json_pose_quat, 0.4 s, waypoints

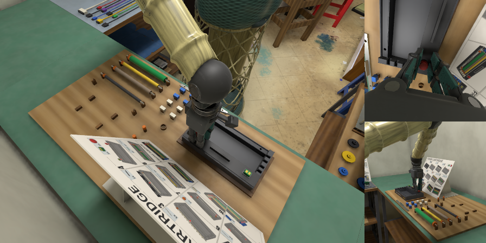R 733 208 79, 0 1 -100, 99 -14 0, 23. Camera 986 290 585, -45 -26 -85, -51 86 1
{"arm": {"position": [0.733, 0.208, 0.079], "rotation": [0.002, -0.756, -0.655, -0.003], "gripper": 0.023}}

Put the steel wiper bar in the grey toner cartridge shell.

{"arm": {"position": [0.734, 0.208, 0.082], "rotation": [0.003, -0.753, -0.658, -0.001], "gripper": 0.031}}
